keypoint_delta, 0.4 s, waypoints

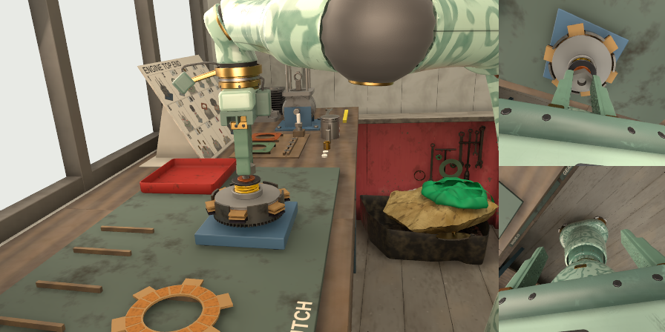R 365 58 1002, 0 100 0, 72 0 69, 110. L -21 195 636, -1 100 0, 11 1 99, 26. Base. Camera 1081, -2 30 95, 100 7 0

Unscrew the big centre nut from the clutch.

R501500500 L500500499503499516500499486 B500500500
